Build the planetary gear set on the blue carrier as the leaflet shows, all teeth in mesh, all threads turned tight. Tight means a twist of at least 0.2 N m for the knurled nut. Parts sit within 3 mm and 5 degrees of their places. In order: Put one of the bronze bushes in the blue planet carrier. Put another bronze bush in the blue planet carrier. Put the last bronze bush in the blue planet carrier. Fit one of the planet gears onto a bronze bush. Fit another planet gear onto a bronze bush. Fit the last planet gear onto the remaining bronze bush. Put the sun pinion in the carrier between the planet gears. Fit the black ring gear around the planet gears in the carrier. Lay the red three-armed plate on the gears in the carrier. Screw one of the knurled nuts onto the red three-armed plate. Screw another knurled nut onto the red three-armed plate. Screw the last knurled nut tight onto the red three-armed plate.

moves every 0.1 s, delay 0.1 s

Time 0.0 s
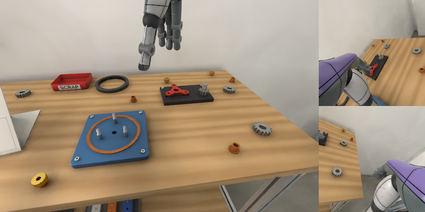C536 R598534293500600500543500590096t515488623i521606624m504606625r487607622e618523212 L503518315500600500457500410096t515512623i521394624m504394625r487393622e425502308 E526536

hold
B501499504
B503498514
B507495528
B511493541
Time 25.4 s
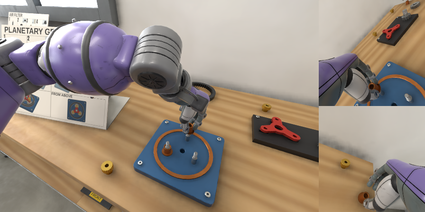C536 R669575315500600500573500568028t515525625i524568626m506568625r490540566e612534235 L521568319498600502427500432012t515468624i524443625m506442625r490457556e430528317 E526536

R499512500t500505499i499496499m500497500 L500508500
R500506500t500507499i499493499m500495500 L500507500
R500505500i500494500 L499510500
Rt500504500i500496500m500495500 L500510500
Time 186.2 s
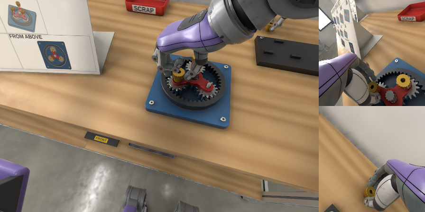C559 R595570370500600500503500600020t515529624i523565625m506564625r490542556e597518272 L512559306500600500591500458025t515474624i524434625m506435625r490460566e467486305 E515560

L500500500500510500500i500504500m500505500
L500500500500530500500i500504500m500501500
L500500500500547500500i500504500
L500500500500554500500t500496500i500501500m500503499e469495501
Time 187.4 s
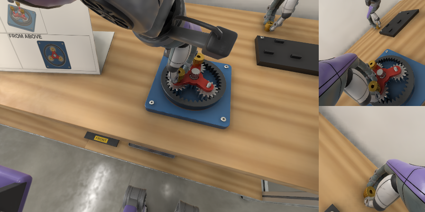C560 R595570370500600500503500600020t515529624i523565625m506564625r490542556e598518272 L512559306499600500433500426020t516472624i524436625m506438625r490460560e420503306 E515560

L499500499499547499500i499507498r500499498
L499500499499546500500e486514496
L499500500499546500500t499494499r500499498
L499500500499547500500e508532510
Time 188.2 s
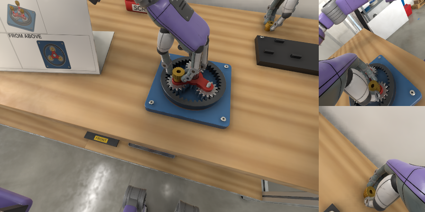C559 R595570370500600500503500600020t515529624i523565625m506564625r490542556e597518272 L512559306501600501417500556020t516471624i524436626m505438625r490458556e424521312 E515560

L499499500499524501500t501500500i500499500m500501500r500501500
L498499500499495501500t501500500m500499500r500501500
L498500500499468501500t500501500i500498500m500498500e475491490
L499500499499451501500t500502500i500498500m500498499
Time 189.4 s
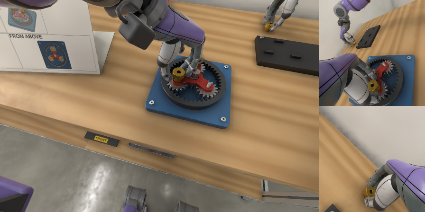C559 R595571370500600500503500600020t515529624i523565625m506564625r490542556e597518272 L512559306500600499422499438029t516475624i524431626m505431625r490459560e420510309 E515560

L501499500501445500500e556478515
L501500500501445501500r500500503e560474511
L500500500500444502500r500500502e563470503
L500500500500445502500e558467495
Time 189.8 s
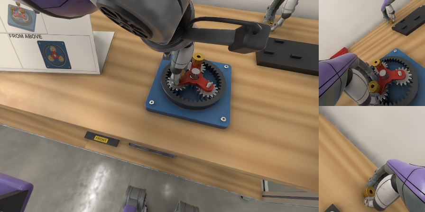C559 R595570370500600500503500600020t515529624i523565625m506564625r490542556e597518272 L512559306501600499489499401030t515475624i524431626m506430625r490460565e444500313 E515560

L500500500500445502500e552471491
L500499500500445501500e545478489
L500500500500445501500e536487491
L499500500500446501500i500504499m500501500e530484488
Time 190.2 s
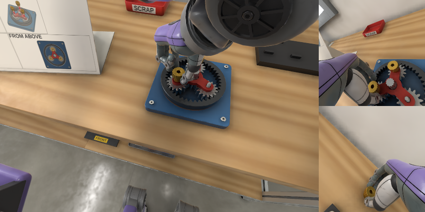C559 R595570370500600500503500600020t515529624i523565625m506564625r490542556e597518272 L512559306501600500564499423030t515476624i524431626m506430625r490460566e462491309 E515560

L500500500500462501500t500496500i500507499m500504500e520482487
L500499500500483501500i500506500
Li500504500m500504500
L500500500500501500500t500502500i500505500m500504500
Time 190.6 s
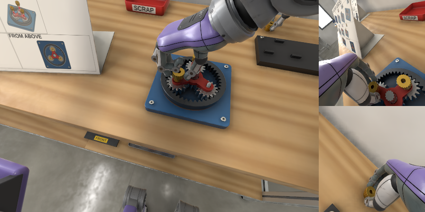C559 R595570370500600500503500600020t515529624i523565625m506564625r490542556e597518272 L512558306500600500591500459024t515474624i524437625m506434625r490460566e467486305 E515560

Li500501500m500504500
Lm500504500
Lt500499500i499502499m500499500
Lt500495499i499504499m500501499
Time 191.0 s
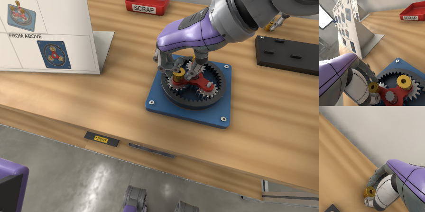C559 R595570370500600500503500600020t515529624i523565625m506564625r490542556e598518272 L512558306500600500591500458023t515475624i524438625m506437625r490460566e467486305 E515560

L500501500500502500500t501491499i499506499m500503499r500500497
L500501500500518500500t501493499i499505499m500503499e493495499
Ri499493498m500496499r499501499 L500500500500539500500i499505499m500503499r500500497
L500500499500551500500t500492498i499506498r500500497
L500500499499554500500t500491498m500503499
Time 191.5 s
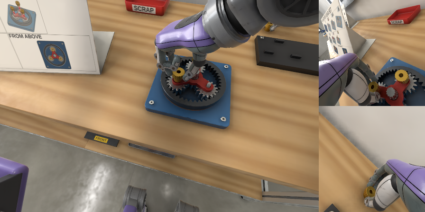C559 R595570370500600500503500600020t515529624i523565625m506564625r490543556e597518272 L512559306500600500569500427021t516474624i524438626m506438625r490460563e461485306 E515560

L500500499499555500500t499490498i499507498m500504499r500500497e456513509
L500501499500555499500r500499497e447528513
L499501499500554499500i499508497
L499500500500555500500t500492498m500505498r500499498
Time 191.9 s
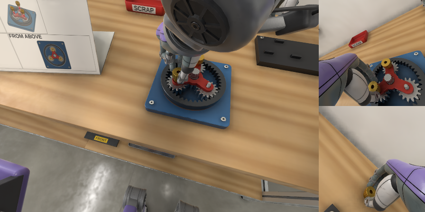C559 R595570370500600500503500600020t515529624i523565625m506564625r489543555e598518272 L512559306500600500497500400020t515472624i524438626m506437625r490459559e441493309 E515560

L499501499500556500500
L499501499499554500500r500499498
L498500500499551499500e454523487
L498500500499549499500
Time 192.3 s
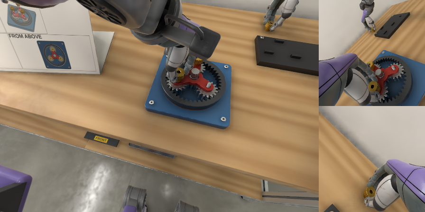C560 R595570370500600500503500600020t515529624i523565625m506564625r489543555e598518272 L512559306499600500426499433020t515472624i524438625m507437625r490458557e419503306 E515560

L498500500499546499500
L499500500499546499500
L499500500499546499500e501526506
Rt502510498m500495498 L499500501499549500500e511535513
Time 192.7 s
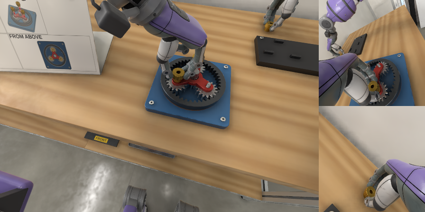C559 R595571370500600500503500600020t515529624i523565625m506564625r489543555e597518272 L512559306500600500400500494020t515472624i524438625m507437625r490458556e414512306 E515560

L498501501499552500500
L498500500499555500500
L499500500499552500500t500495498i499507498m499504498r500499500
L499500501499533500500t500498500i500502500m500502500r500499500
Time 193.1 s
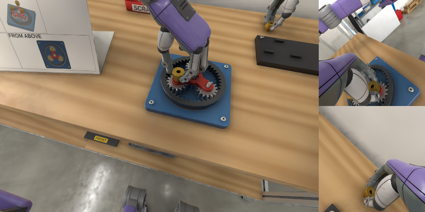C559 R595570370500600500503500600020t516529624i523565625m506563625r489543555e597518272 L512559306500600500423500564020t515472624i524438625m507437625r490458556e426521312 E515560

L499500501499510501500t500501500i500499500m500499500r500501500e509499503
L499500501500481501500t500501500i500499500r500501500
L499500500500458501500t500502500i500498500m500498500
L499500500500447500500t500503500i500498500m500498500e464486483
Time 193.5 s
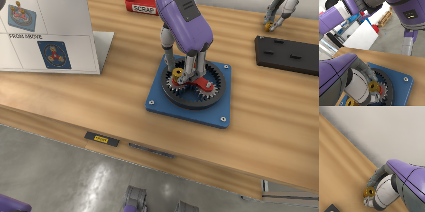C559 R595571370500600500503500600020t516529624i523565625m506563625r489543555e597518272 L512559306500600500424500565023t515473624i525435626m506435626r490458556e422521311 E515560

L499500500500446500500i499497499m500497499
L500499500500447499500t500501500
L501499499500451499500m500499500
L500499499500452499500i500499500
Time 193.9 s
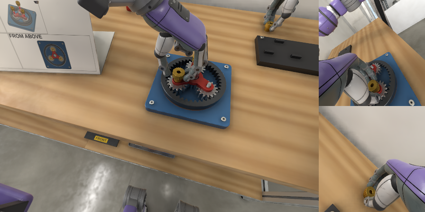C559 R595570370500600500503500600020t516529624i523565625m506563625r489543555e598518272 L512559306499600500400499494029t515475624i524432625m506431625r490458556e414513306 E515560

L500500499500453499500i500498500m500499500r500501505e512493505
Rt500511497m500496499 L501500500500451499500
L501500501500448500500r500501505
L501500500500446500500r500501505e551481516
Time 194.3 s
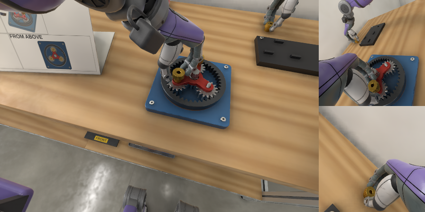C559 R595571370500600500503500600020t515529624i523565625m506563625r489543555e598518272 L512559306500600500427500431030t515475624i524430625m507430625r490459560e423510309 E515560

L501500500500444500500r500501505e559473512
L500500500500444501500e563474507
L500500500500444502500i500501500e562468499
L500500500500444502500e556468493
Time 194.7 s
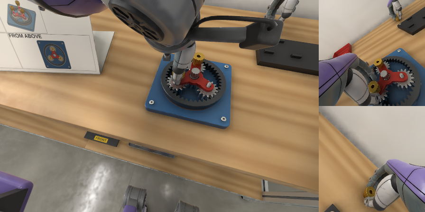C559 R595570370500600500503500600020t515529624i523565625m507564625r489543555e598518272 L512559306501600499500499400030t515475624i524430625m507430625r490460566e447498312 E515560

L500499500500445502500e549471488
L499499499500444501500e541483490
L500500499500446501500e531490492
L500501500500453501500t500497500i500503500m500504500e526483487
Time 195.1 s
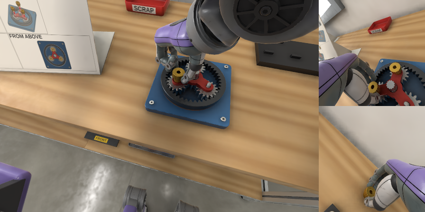C559 R595570370500600500503500600020t515529624i523565625m507563625r489543555e597518272 L512559306501600500572499430030t515475624i524431625m507430625r490460566e464490308 E515560

L500500500500474501500t500496500i500504500e515483488
L500499500500491500500t500501500i500504500m500504500
L500500500t500502500i500504500m500504500
L500501500499509500500i500504500m500504500
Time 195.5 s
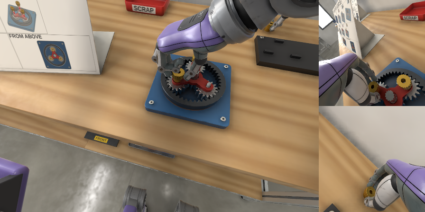C559 R595570370500600500503500600020t515529624i523565625m507563625r489543555e597518272 L512559306500600500591500458025t515475624i524435625m506435625r490460566e467486305 E515560

L500500500500530500500i500504500m500505500
L500500500500547500500i500502500m500499500e478494500
L500500500500554500500t500496499i499501499m500501499
L501500499500555500500t501491499i499503499m500503499r500500498e461506507
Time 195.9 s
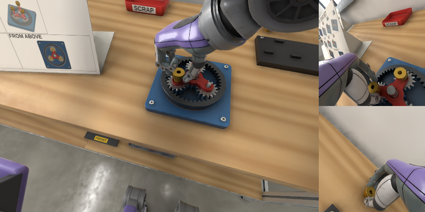C559 R595570370500600500503500600020t515529624i523565625m507563625r489543555e598518272 L512559306500600500562500421024t515476624i524438625m506437625r490460566e460484306 E515560

L501500499500555499500t501488498i499505499m500505499r500500497e452519511
L500500499499555499500t500491498i499506498m500505498r500500497e443531512
L499500500499554500500t500491498i499508498m499506498r500500497
L499500500500555500500r500500497
